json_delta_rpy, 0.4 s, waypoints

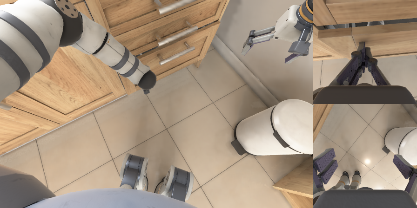R 552 -236 612, 10 -1 -100, -8 -100 0, 120. L 515 218 404, 55 45 -71, 64 -77 0, 0. Camera 158 15 982, 35 10 -93, 27 -96 0

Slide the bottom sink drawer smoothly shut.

{"right": {"position": {"x": 1.0, "y": 0.5, "z": -0.1}}, "left": {"position": {"x": 9.8, "y": 9.2, "z": 0.0}, "rotation": {"roll": 0.2, "pitch": 0.1, "yaw": -0.2}}}
